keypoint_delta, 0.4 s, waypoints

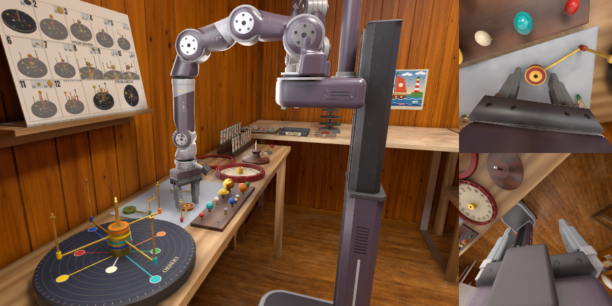R 308 129 1470, 0 100 0, 75 0 67, 94. L -143 399 902, 0 100 0, -73 0 -68, 56. Base. Camera 426, 0 24 97, 100 0 0

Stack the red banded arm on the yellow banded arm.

R500500500501500500501500500 L500508500499499500499500500 B500500500
